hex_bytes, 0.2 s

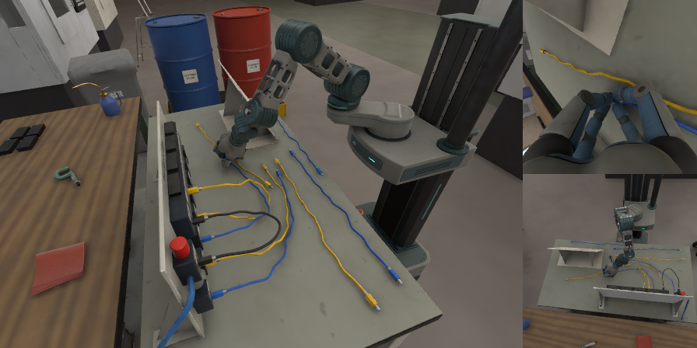R -181 601 829, -42 77 47, -16 45 -88, 7, tips 0 -6 157, 20 0 156, 0 19 157, -12 0 158. Base. Camera 632, -4 65 76, 100 6 0

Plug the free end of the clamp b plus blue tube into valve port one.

800800800800800800EE98007A781785680081780086681C789800825800800800
